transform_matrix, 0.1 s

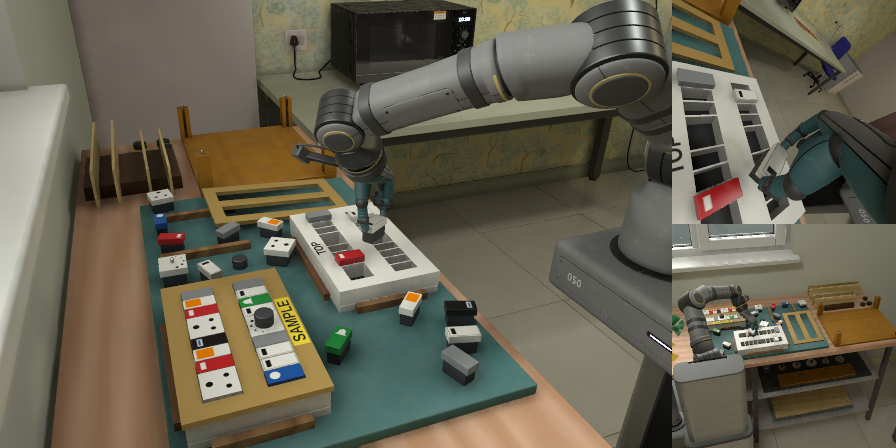R 415 -231 916, 0 0 -100, -84 -54 0, 24, tips 13 14 104, 13 64 105, 5 37 53. Base. Camera 755 488 1321, -32 -83 -46, -93 36 0
matrix: 0.539 -0.843 0.001 0.415 -0.843 -0.539 0.000 -0.231 0.000 -0.001 -1.000 0.916; gripper: 0.024; thumb: 0.013 0.014 0.104; index: 0.013 0.064 0.105; middle: 0.005 0.037 0.053
base: 0.000 0.000 0.000

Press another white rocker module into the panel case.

matrix: 0.335 -0.942 0.001 0.403 -0.942 -0.335 0.000 -0.261 0.001 -0.001 -1.000 0.915; gripper: 0.009; thumb: 0.014 0.029 0.101; index: 0.014 0.048 0.102
